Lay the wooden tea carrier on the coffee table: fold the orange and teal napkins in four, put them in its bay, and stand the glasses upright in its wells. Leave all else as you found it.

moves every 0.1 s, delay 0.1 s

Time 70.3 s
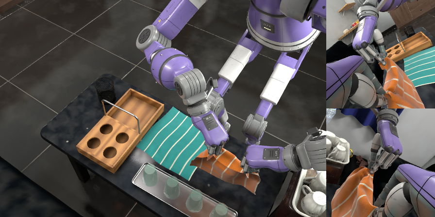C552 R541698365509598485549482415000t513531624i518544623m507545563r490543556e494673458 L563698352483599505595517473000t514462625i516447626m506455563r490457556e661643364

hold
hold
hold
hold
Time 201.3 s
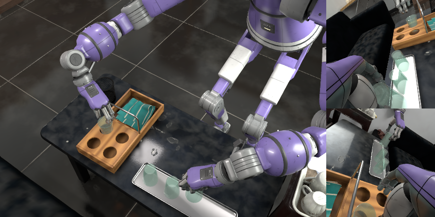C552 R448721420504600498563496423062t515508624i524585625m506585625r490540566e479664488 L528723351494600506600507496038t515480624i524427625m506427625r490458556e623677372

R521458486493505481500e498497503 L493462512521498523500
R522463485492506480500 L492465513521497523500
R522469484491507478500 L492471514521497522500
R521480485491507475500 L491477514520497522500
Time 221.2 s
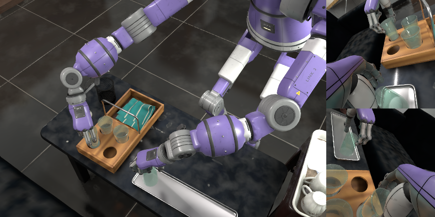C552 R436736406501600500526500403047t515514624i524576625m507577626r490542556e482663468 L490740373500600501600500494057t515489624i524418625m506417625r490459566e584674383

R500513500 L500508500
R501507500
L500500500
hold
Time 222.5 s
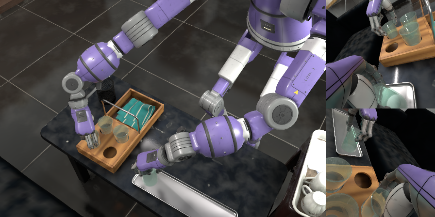C552 R436741406500600500526500404051t515512624i524578625m507579626r490542556e483658457 L490743373500600501600500494042t515482625i524425626m506424625r490459566e583674385

Rt500494500i500507500m500506500r500499503 Lt501484497i499508498m500508498
Rt500496500r500499505 Lr500500497
Rt500498500r500499505 Lt501484497i499510499m500510498r500500497
Rr500499506
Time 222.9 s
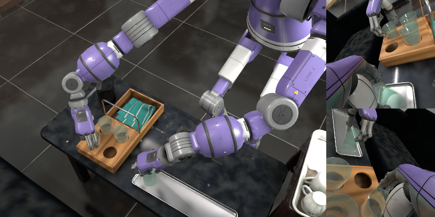C552 R436741406501600500526500403062t515507624i524584625m507585626r490541559e483658457 L490743373500600501600500494039t515479624i524426625m507425625r490459562e583674385

Rt500501500r500500505 Lr500500497
Rr500500504 Lt501483496
Li499508498r500499497
Rr500500501
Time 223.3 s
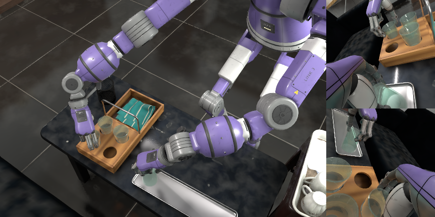C552 R436741406501600500526500403062t515508624i524585625m507585626r490540565e483658457 L490743373500600501600500494038t515480624i524427626m506426625r490459558e583674385

hold
Lr500499498
R499499500 L500499500
R497493499e497511520 L500493500
R498485499e495517535 L500485500
R501482501e496513532 L500481500
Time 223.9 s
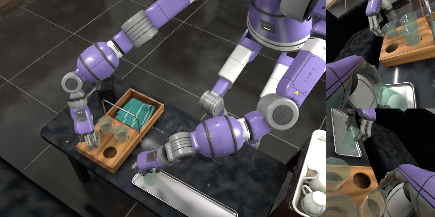C552 R435740405500600500526500403062t515508624i524585625m507585626r490540566e483660460 L490742373500600501600500494038t515480624i524427625m506426625r490458556e584675384

R502476500e496506527 L500477500
R504467500e494501529 L503468500501500501500
R509457499499500498500e492498531 L506459499504499504500
R516454498494500491500e494498526 L510459499511498512500
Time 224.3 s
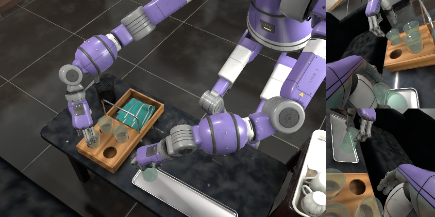C552 R436729405500600500526500403062t515508624i524585625m507585626r490540566e481663474 L491731373499600501600501494038t515480624i524427625m506426625r490458556e587673380

R522457496490501485500e497499519 L514463499517498518500
R524458495489501483500e499501517 L516463497520498521500
R526460495489501483500e500503516 L517462497521498523500
R527466495489501483500e503506514 L518468499521498522500
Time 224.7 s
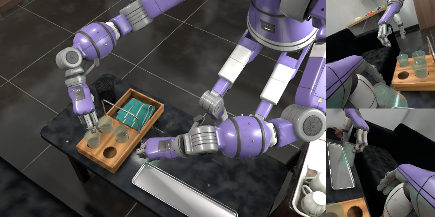C552 R445710403517598489524485404062t515508624i524585625m507585626r490540566e479663484 L495714373476595522597525500038t515480624i524427625m506426625r490458556e602676376

R528470494487502481500 L519471498521497522500
R526481496485502478500 L517478498521497522500
R525490496483502474500 L516483498521497523500
R525494495483502473500 L516486500521497523500
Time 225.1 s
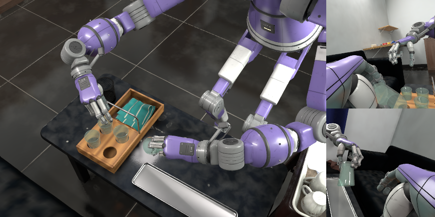C552 R458697401541586471514462408062t515508624i524585625m507585626r490540566e481667489 L502700373448572546584552515038t515480624i524427625m506426625r490458556e615683380

R526495495483502473500 L517488499521497522500
R527496495483502474500 L516490500520497522500
R528498495482502474500 L515492500519497521500
R528498494482503473500 L512493501517498518500
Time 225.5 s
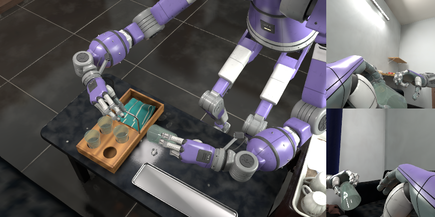C552 R470693398568555451492439421062t515508624i524585625m507585626r490540566e490678489 L508693373428535559563568537038t515480624i524427625m506426625r490458556e617692394

R527498494483503473500 L509494501514499515500
R524498493485502476500e530520489 L507496501511499511500
R522499492487501480500e526515489 L505497501508499508500
R524499490492501488500e523512492
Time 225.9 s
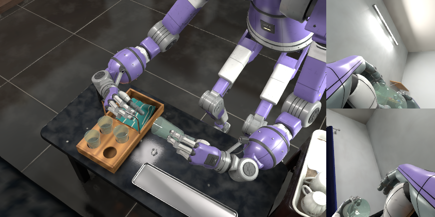C552 R482690395579513440465429439062t515508624i524585625m507585626r490540566e504688485 L512689373421505562546571553038t515480624i524427625m506426625r490458556e613696404

R525498487e518509497 Lt503483496r500499500
R524498485e513506497
R523500484e512506496 L500500500
R520500484e510505494
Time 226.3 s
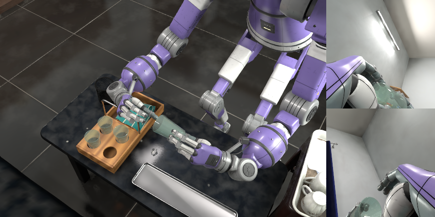C552 R492689390579500438457429444062t515508624i524585625m507585626r490540566e512692483 L513689374421500561544571556038t515480624i524427625m506426625r490457556e613696405

R518500486
R514500490
R510501493
hold
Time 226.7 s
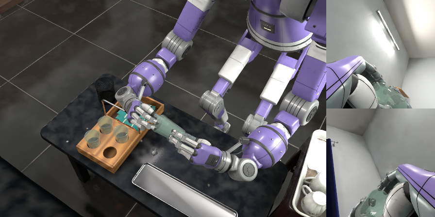C552 R500689384579500439457429444062t515508624i524585625m507585626r490540566e516694480 L513688374421501561544571556038t516480624i524427625m506427625r490457556e613696405

R501500499
hold
hold
Rt500503500i499496500m500496500
Rt500509500i499491500m500491500
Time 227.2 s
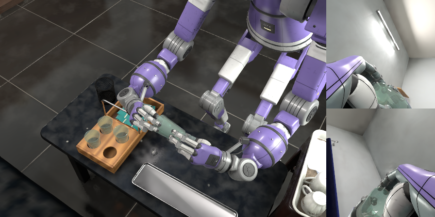C552 R501689383579501438457429444062t515508624i524585625m507585626r490540566e517694480 L513688374421501561544571556038t516480624i524427625m506427625r490457556e613696405

Rt500502500i500499500m500499499
Rt500508500i500497500m499497499r500500499
Rt501514498i500494499m499495498r500500497
Rt501518497i499491499m500492498
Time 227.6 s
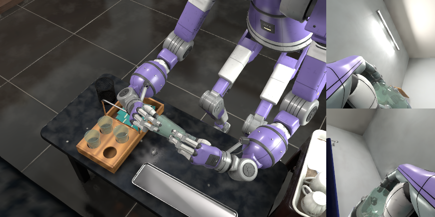C552 R501689383579501438457429444051t515514625i524580625m506580625r490540565e517694480 L513688374421501561544571556038t516480624i524427625m506426625r490457556e613696405

Rr500500497 Lt501483497m500509497
Rt501517497i499490499m500491499r500500497
hold
Rr500500497
Rr500501497
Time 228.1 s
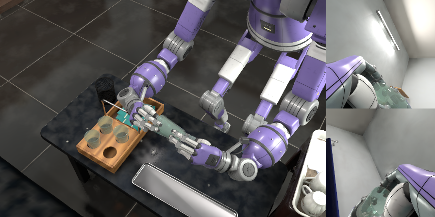C552 R501689383579501438457429444047t515516624i524578625m506578625r490540561e517694480 L513688374421500561544571556038t515480624i524427625m507427625r490457556e613696405

hold
hold
Rt501518497r500501498 Lt500487498i499505499m500506498
Lt500496500i500501500m500502500
Lt500501500i500499500m500499500
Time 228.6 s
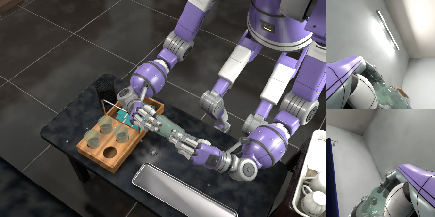C552 R501689383579501438457429444047t515516624i524578625m506578625r490542557e517694480 L513688374421500561544571556039t515481624i524427625m507427625r490457556e613696405

Lt500501500i500499500m500499500
Lt500502500i500498500m500498500
Lt500502500i500497500m500498500
Lt500506500i500494500m500494500r500501502
Lt500506500i500493500m500493500r500502506
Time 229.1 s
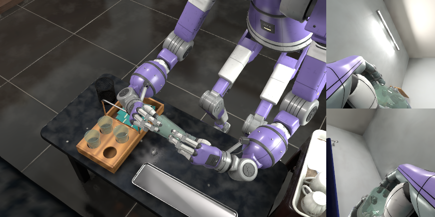C552 R501689383579501438457429444047t515516624i524578625m506578625r490542556e517694480 L513688374421500561544571556045t515484625i524424625m507424625r490457556e613696405

Lr500503507
Lr500502506
Lr500501505
hold
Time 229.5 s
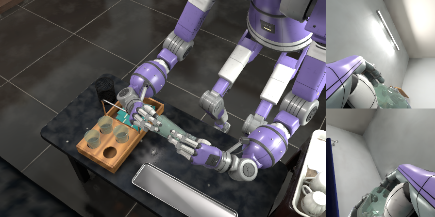C552 R501689383579501438457429444047t515516624i524578625m506578625r490542556e517694480 L513688374421500561544571556056t515489625i524418625m507417625r490460563e613696405

hold
hold
R497500502 L503500498
R486500510 L514501490
R475500517501500502500 L525502484499499499500
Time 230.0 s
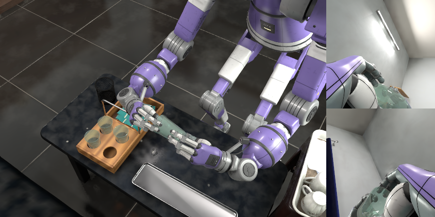C552 R500689383579501438457429444047t515516624i524578625m506578625r490542556e517694480 L513688373421500561544571556057t515489625i524418625m507417625r490460566e613696405

R473500514505499509500 L529504485495498493500
R476500508510498516500 L529505489491496486500e543496491
R478499505514498522500 L532507491488494479500
R480500504516498524500 L533509493486493476500
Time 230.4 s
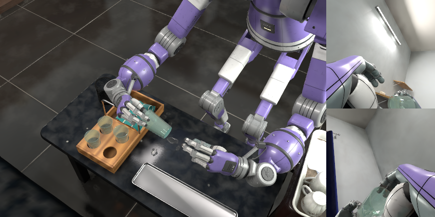C552 R490690389579515440466429438047t515516624i524578625m506578625r490542556e508690483 L525690367420513558549570552057t515489625i524418625m507417625r490460566e625695402

R478500503517498526500e464475514 L535510494485492475500
R477501502517498526500e465472510 L534510494485492475500
R477501502517498526500 L534510494485493475500
R478502502516498525500 L535509494485493475500
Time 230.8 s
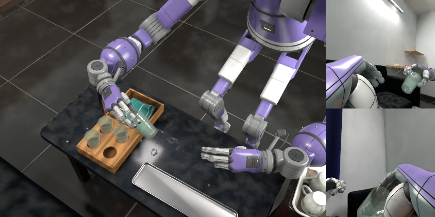C552 R480692390567557452494440420047t515516624i524578625m506578625r490542556e493680489 L540696363426554542568558545057t515489625i524418625m507417625r490460566e651687395

R479505502516498525500 L538508493485493475500
R479510502516498525500 L540506493485493476500e537453484
R476521502515498523500 L540506493485493476500e527469498
R474532503513499521500 L538506492486492476500
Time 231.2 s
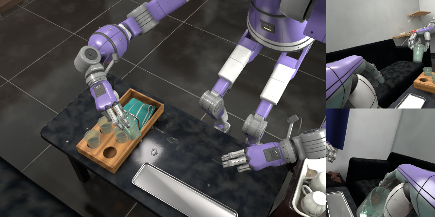C552 R470696392541587472515463408047t515516624i524578625m506578625r490542556e483669488 L557701360449584519582541541057t515489625i524418625m507417625r490460566e670666385

R475538503512499519500 L532505492488493479500
R477538502511499517500 L527504493490494483500
R481532501509499514500 L520504494492496487500
R485527502507499512500 L515503496494497490500
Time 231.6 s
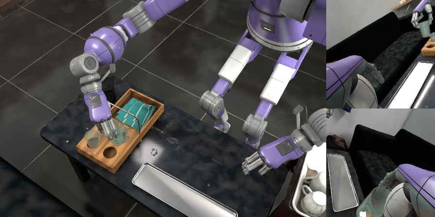C552 R458711394515598490524487404047t515516624i524578625m506578625r490542556e481666483 L572703356475597498587523543057t515489625i524418625m507417625r490460566e677660388

R489520501505499510500 L508502498
R492514500504499507500
R496507500
L500500500
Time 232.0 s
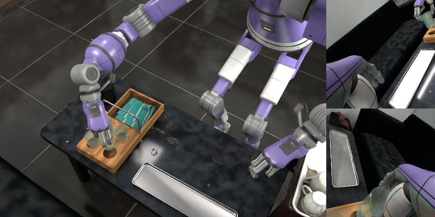C552 R452721395501600499527499404047t515516624i524578625m506578625r490542556e482667479 L576704355484598492588518545057t515489625i524418625m507417625r490460566e678659388

hold
hold
R500502500
R500511500
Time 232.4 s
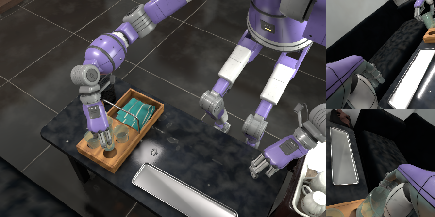C552 R452722395500600500527500404047t515516624i524578625m506578625r490542556e482667479 L576704355484598492588518545057t515489625i524418625m507417625r490460566e678659388

R500520501500501501500
R500524500
R500525500
R500524500
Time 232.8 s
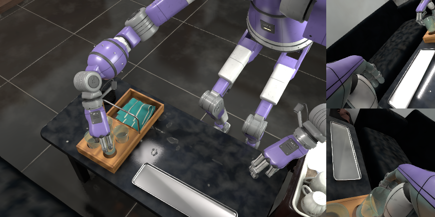C552 R452730395500600500526500404047t515516624i524578625m506578625r490542556e484669477 L576704355484598492588518545057t515489625i524418625m507417625r490460566e678659388

R500523500501500500500
R500520500
R500515500
R500511500
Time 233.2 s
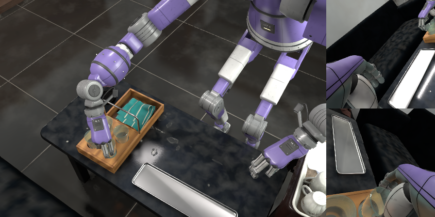C552 R452740395500600501526501404047t515516624i524578625m506578625r490542556e486671473 L576704355484598492588518545057t515489625i524418625m507417625r490460566e678659388

R500508500
hold
hold
Rt501512499i499494500m500494499r500501500
Rt500504500i500498500m500498500r500501500
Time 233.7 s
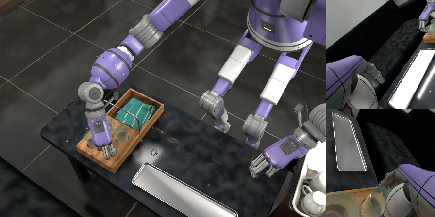C552 R452742395500600500526500403047t515516624i524578625m506578625r490542556e487672471 L576704355484598492588518545057t515489625i524418625m507417625r490460566e678659388

Rt500499500i500501500m500501500r500499500
Rt500499500m500502500r500499500
Rt500499500i500502500m500502500
R500501500t500498500i500503500m500503500
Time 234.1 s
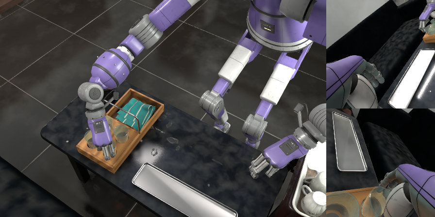C552 R452742395500600501526501403051t515513624i524580625m506580625r490542556e487672471 L576704355484598492588518545057t515489625i524418625m507417625r490460566e678659388

Rt500494500i500506500m500505500r500500502
Rt500495500m500505500r500499505
Rt500497500i500503500r500499505
Rr500499506
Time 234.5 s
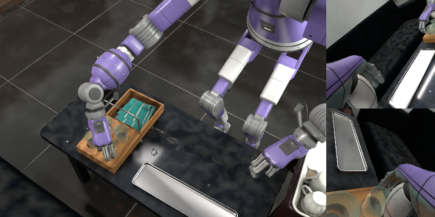C552 R452742395500600501526501403061t515508624i524585626m506585625r490541559e487672471 L576704355484598492588518545057t515489625i524418625m507417625r490460566e678659388

Rr500499505
hold
Rr500500502
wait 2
R500484500
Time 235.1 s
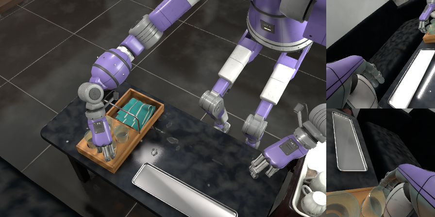C552 R452742395500600501526501404062t515508624i524585626m506585625r490540566e487672471 L576704355484598492588518545057t515489625i524418625m507417625r490460566e678659388

R500468500
R500458501
R502453502
R507451505
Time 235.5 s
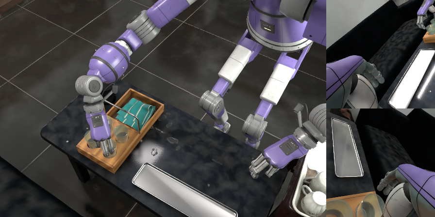C552 R452731395499600501526501403062t515508624i524585626m506585625r490540566e484670477 L576704355484598492588518545057t515489625i524418625m507417625r490460566e678659388

R514455509499501499500
R522463515497508499500
R531469521495516499500e498494552
R537475524495518499500
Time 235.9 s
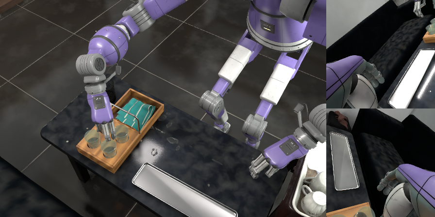C552 R458712399499600499521499402062t515508624i524585626m506585625r490540566e481666489 L576704355484598492588518545057t515489625i524418625m507417625r490460566e678659388

R539478524495516499500
R539479524495515498500
R538479523495514498500
R533482520496512499500
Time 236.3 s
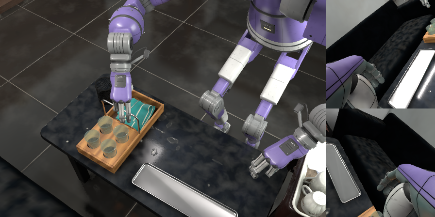C552 R474702409498600491497491400062t515508624i524585626m506585625r490540566e482662511 L576704355484598492588518545057t515489625i524418625m507417625r490460566e678659388

R526486516497510499500
R520489512498508499500
R515492509499506499500
R508496505
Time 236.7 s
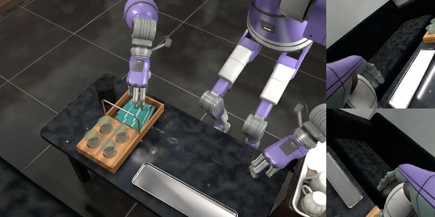C552 R486695416497599486481486403062t515508624i524585626m506585625r490540566e485659520 L576704355484598492588518545057t515489625i524418625m507417625r490460566e678659388

R502499502500501500500
R500500500
hold
hold
